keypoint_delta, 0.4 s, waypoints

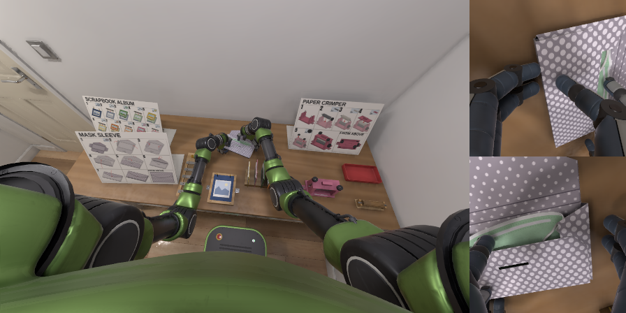R 81 801 552, 7 100 6, 85 -3 -53, 118, tips 0 -68 145, 12 66 147, -12 67 147. L -48 805 524, 20 95 25, 60 -32 73, 16, tips 0 17 145, 12 -16 147, -12 -16 147. Base. Head 6 60. Camera 826, 0 87 50, 100 0 0

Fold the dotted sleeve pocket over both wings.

R493505505505506496512493491t500500500i500501500m500500500 L500504500497502495503499501t500499501i500501500m500500500 B500500500
